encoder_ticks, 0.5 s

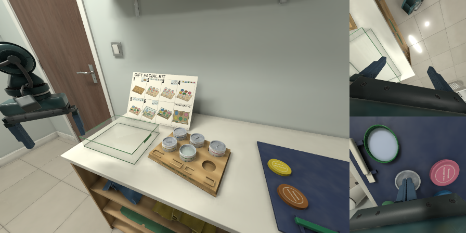R joints 90 113 -88 101 -90 92 -81, 236 -607 28, 1 0 -100, 93 -37 1, 1. L joints 143 65 -125 105 -67 98 -115, 399 350 174, 0 0 -100, -50 87 0, 110. Torso joints 249. Base. Camera 120 1 403, 87 1 -49, 1 -100 0
3068,3337,1052,3194,1029,3091,1127,1,3670,2792,623,3246,1282,3169,739,110,249,0,0,2048

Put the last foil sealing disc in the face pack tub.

3092,3279,1175,3306,1077,3226,1199,0,3671,2790,624,3243,1284,3171,738,110,247,0,0,2048
